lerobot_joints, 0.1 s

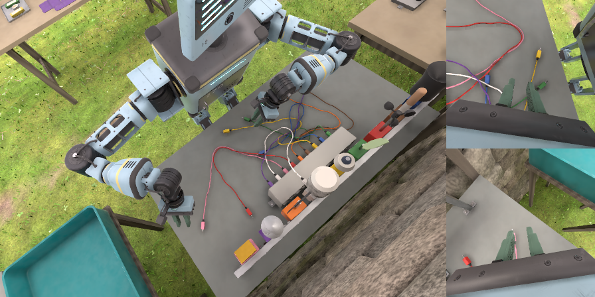R joints 115 86 -91 127 60 -84 82, 443 -468 138, 38 -31 -87, -63 -78 0, 26. L joints 103 33 -81 132 92 -70 -18, 296 9 125, -21 -45 -87, -91 42 0, 26. Torso joints 415. Base. Camera 681 -303 972, -40 14 -90, 61 78 -16
{"right_j1.pos": 115.2, "right_j2.pos": 86.4, "right_j3.pos": -91.2, "right_j4.pos": 127.5, "right_j5.pos": 59.6, "right_j6.pos": -84.0, "right_j7.pos": 81.7, "right_grip.pos": 23, "left_j1.pos": 102.6, "left_j2.pos": 32.9, "left_j3.pos": -81.3, "left_j4.pos": 131.8, "left_j5.pos": 91.6, "left_j6.pos": -70.1, "left_j7.pos": -18.3, "left_grip.pos": 23, "t1.pos": 415.2, "forward.pos": 0.0, "left.pos": 0.0, "turn_left.pos": 0.0}

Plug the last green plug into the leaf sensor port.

{"right_j1.pos": 115.2, "right_j2.pos": 86.4, "right_j3.pos": -91.2, "right_j4.pos": 127.5, "right_j5.pos": 59.6, "right_j6.pos": -84.0, "right_j7.pos": 81.7, "right_grip.pos": 23, "left_j1.pos": 98.9, "left_j2.pos": 31.5, "left_j3.pos": -84.4, "left_j4.pos": 130.4, "left_j5.pos": 95.3, "left_j6.pos": -73.3, "left_j7.pos": -39.1, "left_grip.pos": 23, "t1.pos": 415.2, "forward.pos": 0.2, "left.pos": 0.0, "turn_left.pos": 0.0}
